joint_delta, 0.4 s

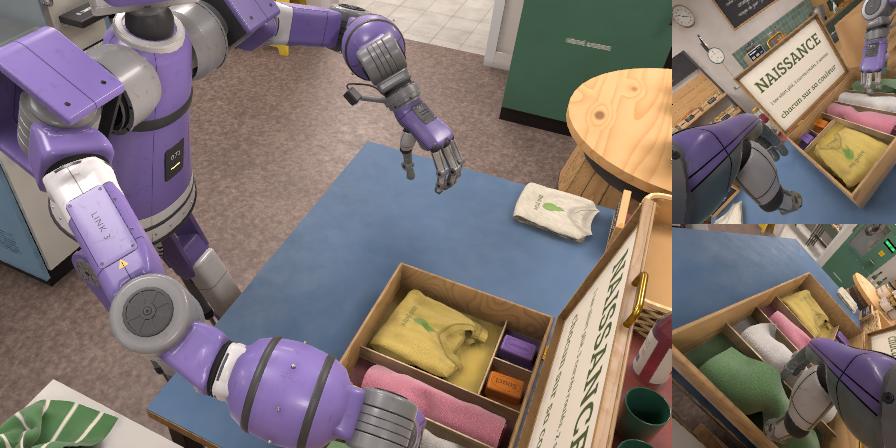R joints 79 30 -60 45 89 -77 -95, 575 -239 870, 13 -17 -98, -13 97 -19, 66, tips 15 9 124, 21 78 125, 3 101 125, -13 79 122. L joints 58 65 -40 133 48 -70 41, 448 191 1048, 13 -5 -99, -94 30 -14, 52, tips 15 -13 125, 21 -80 125, 4 -81 125, -12 -81 122. Torso joints 490. Base. Camera 690 -645 1699, -34 67 -66, 89 45 0

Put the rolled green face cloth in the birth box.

R502534523569515484568463t501528496i499484497m501490500r500504500 L499500500500500500500499t500501500i500500500m500500500r500500500 B500500500
